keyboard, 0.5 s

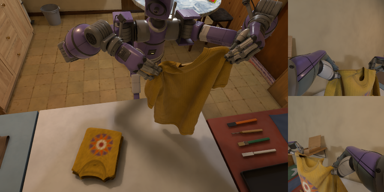R 63 396 420, 79 62 4, 30 -33 -90, 0, tips 18 39 125, 23 51 126, 8 49 126, -12 47 122. L 299 349 455, -67 68 -28, 0 37 93, 0, tips 16 -40 125, 22 -52 126, 6 -48 126, -12 -47 122. Base. Camera 1695, 4 79 62, 100 -5 0

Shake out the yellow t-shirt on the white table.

R> a5 r37 s13 k4 j4 L> d9 f3 q1 l1
